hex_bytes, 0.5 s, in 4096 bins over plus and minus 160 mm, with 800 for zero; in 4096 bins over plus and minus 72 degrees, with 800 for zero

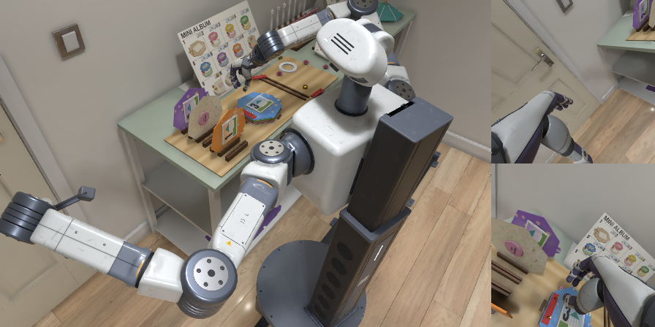R -7 756 1112, -2 100 2, -77 -3 64, 20, tips 15 28 125, 24 62 126, 7 63 126, -10 40 66, -21 39 59. L -410 702 447, 0 100 0, 59 0 -81, 96, tips 15 12 123, 21 -106 124, 4 -106 125, -13 -107 122, -28 -104 102. Base. Camera 925, 1 72 69, 100 -1 0

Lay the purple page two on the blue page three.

AD0C545D27B58077FFDF17F48077FC7FA7F37FB8007ED7FA801800806800800800800800800800800800000800800800800800800800800800800800800800800800800800800
